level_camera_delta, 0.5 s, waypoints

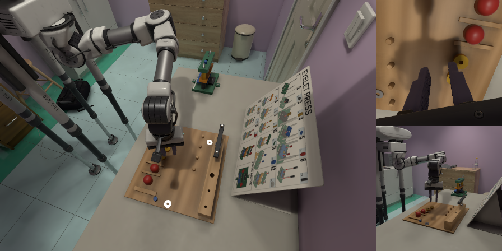R -92 545 284, -1 100 0, -99 -1 -11, 26. Base. Camera 639, -4 81 59, 100 5 0

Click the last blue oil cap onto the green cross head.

R454540368499485500500
